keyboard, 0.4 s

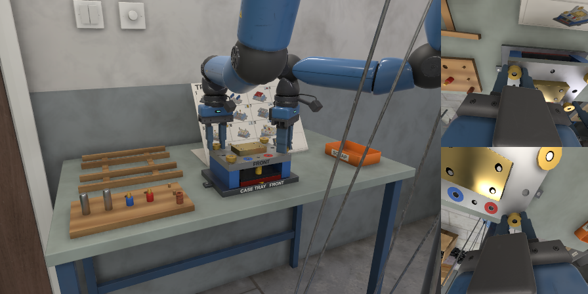R 183 278 837, 0 100 0, 53 0 85, 28. L -16 280 870, 0 100 -1, 96 0 30, 28. Base. Camera 384, 0 31 95, 100 1 0

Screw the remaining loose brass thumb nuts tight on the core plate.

R> e47 x10 L> s1 e48 x10
